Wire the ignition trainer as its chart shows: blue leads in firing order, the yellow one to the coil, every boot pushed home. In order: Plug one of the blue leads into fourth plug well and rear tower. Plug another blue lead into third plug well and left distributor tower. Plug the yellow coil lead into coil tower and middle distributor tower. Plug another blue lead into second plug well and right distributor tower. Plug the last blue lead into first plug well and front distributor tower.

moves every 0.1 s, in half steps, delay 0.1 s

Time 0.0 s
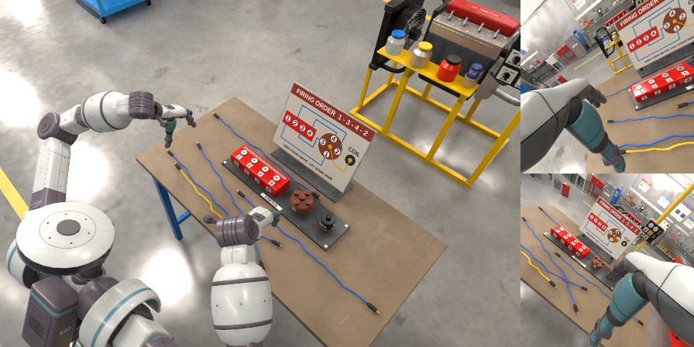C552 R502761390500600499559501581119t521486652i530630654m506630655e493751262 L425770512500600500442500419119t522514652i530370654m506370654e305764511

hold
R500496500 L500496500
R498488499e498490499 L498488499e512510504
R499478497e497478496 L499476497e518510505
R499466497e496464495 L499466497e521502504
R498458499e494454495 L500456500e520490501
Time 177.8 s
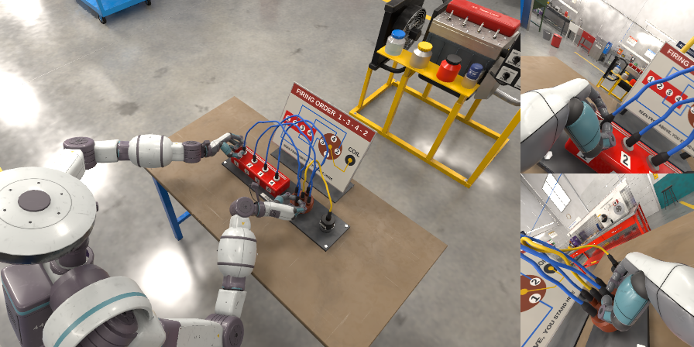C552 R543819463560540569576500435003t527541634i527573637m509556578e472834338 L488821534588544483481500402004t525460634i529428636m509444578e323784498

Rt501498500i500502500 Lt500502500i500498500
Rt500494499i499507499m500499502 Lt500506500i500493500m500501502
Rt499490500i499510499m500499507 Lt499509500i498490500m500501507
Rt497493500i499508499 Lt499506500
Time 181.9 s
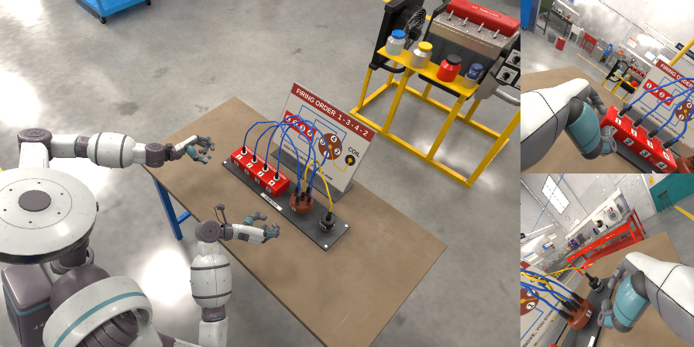C552 R514810433560540569576500435015t524533633i526583635m509554593e463842313 L453811521588544483481500402016t524467634i526417635m509445593e288767492

done
